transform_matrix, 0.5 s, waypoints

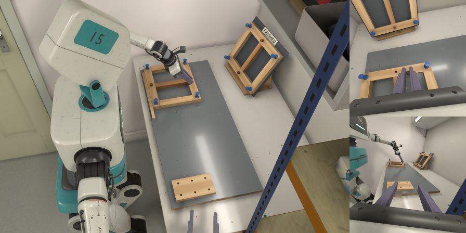R 389 -323 129, 25 95 -21, 97 -25 0, 70. L 482 398 84, 57 1 -82, 2 -100 0, 13. Base. Camera 213 -773 1230, 10 63 -77, 99 -16 0
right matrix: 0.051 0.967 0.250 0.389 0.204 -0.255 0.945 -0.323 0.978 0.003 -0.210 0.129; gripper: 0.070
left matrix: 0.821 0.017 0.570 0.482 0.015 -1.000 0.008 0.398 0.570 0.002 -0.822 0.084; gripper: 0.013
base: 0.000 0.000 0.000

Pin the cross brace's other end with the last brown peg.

right matrix: 0.051 0.967 0.250 0.389 0.203 -0.255 0.945 -0.323 0.978 0.003 -0.209 0.128
left matrix: 0.822 0.018 0.569 0.487 0.015 -1.000 0.011 0.413 0.570 0.000 -0.822 0.084; gripper: 0.000
